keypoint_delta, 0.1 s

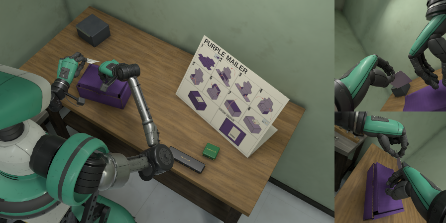R -249 1171 906, -14 98 14, -69 -20 69, 7, tips 15 36 124, 21 58 126, 4 57 125, -12 58 122, -28 61 109. L -341 1106 953, 27 53 80, -16 85 -51, 0, tips 15 -42 123, 23 -54 125, 6 -55 124, -10 -42 57, -22 -41 52. Base. Camera 2103, 0 84 54, 100 0 0

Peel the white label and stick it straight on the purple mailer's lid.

R496518499500501500500501500t500500500i500500500m500500500l500500500 L500500500500500500500500500t501496499i500502499m500501500r500501501l500500500
